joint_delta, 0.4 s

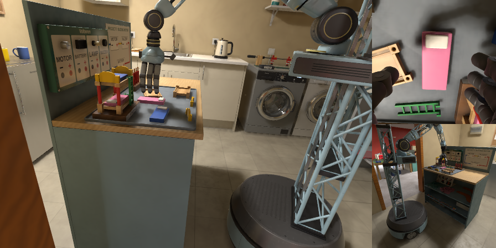R joints -8 51 21 90 -25 43 -72, 741 285 911, 0 -1 -100, -39 92 -1, 105, tips 0 -66 176, 30 63 178, 0 63 178, -30 63 178. Torso joints 578. Base. Camera 184 1088 1139, 38 -83 -40, -89 -44 8

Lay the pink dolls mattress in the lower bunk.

R496509499492497499498501t500500500i500500500m500500500r500500500 B500500500
